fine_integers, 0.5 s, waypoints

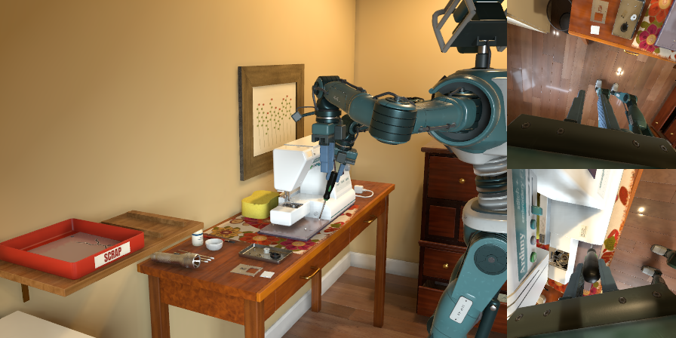R 521 -146 950, 30 -3 -95, -86 -44 -26, 25. L 359 328 1095, 1 0 -100, 1 -100 0, 24. Base. Camera -138 1598 1382, 48 -85 -21, -87 -49 -2
52059,-14554,94993,-25259,15772,-4154,2529,35857,32770,109524,31370,99,89,2427,0,0,0

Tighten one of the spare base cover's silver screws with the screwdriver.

52222,-14499,95069,-31257,572,-4821,26,35833,32749,109498,31369,100,92,2478,5,3,0
